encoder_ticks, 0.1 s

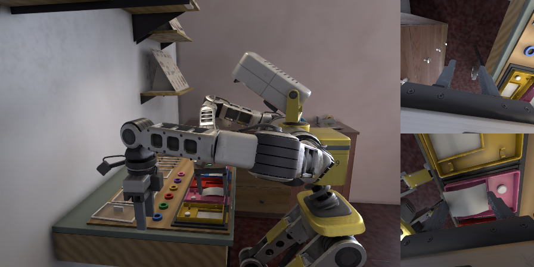R joints 109 4 -101 100 -68 78 6, 323 61 60, -8 0 -100, 99 -8 -8, 78. L joints 126 56 -121 83 -71 93 18, 473 369 138, -1 0 -100, -7 -100 0, 46. Torso joints 275. Base. Camera 296 911 479, 8 -97 -24, -100 -8 -2
3286,2091,904,3186,1272,2935,2121,78,3484,2686,672,2994,1243,3105,2252,46,275,0,0,2048

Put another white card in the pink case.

3283,2093,902,3189,1268,2930,2122,78,3484,2686,672,2994,1243,3105,2252,46,275,0,0,2048
